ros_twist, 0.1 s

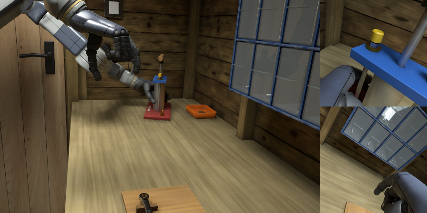R 528 -113 273, 21 5 -98, 94 26 22, 47, tips 15 4 123, 15 89 124, 6 44 74, -10 40 66, -21 39 59. L 497 514 56, 70 -40 -60, -50 -87 0, 75, tips 17 0 124, 22 -94 127, 5 -86 126, -10 -42 57, -22 -41 53. Base. Camera 750 -698 377, -20 94 -27, 97 22 5

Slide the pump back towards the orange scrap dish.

right_twist: {linear: {x: 0.000, y: -0.004, z: 0.000}, angular: {x: 0.00, y: 0.00, z: 0.00}}
right_gripper: {position: 0.047}
right_thumb: {thumb_x: 0.000, thumb_y: 0.000, thumb_z: 0.000}
right_index: {index_x: 0.000, index_y: 0.000, index_z: 0.000}
right_middle: {middle_x: 0.000, middle_y: 0.000, middle_z: 0.000}
right_ring: {ring_x: 0.000, ring_y: 0.000, ring_z: 0.000}
right_little: {little_x: 0.000, little_y: 0.000, little_z: 0.000}
left_twist: {linear: {x: 0.000, y: 0.000, z: 0.000}, angular: {x: 0.00, y: 0.00, z: 0.00}}
left_gripper: {position: 0.096}
left_thumb: {thumb_x: -0.003, thumb_y: -0.016, thumb_z: 0.007}
left_index: {index_x: 0.000, index_y: 0.000, index_z: 0.000}
left_middle: {middle_x: 0.000, middle_y: 0.000, middle_z: 0.000}
left_ring: {ring_x: 0.000, ring_y: 0.000, ring_z: 0.000}
left_little: {little_x: 0.004, little_y: 0.003, little_z: 0.020}
cmd_vel: {linear: {x: 0.000, y: 0.000}, angular: {z: 0.00}}
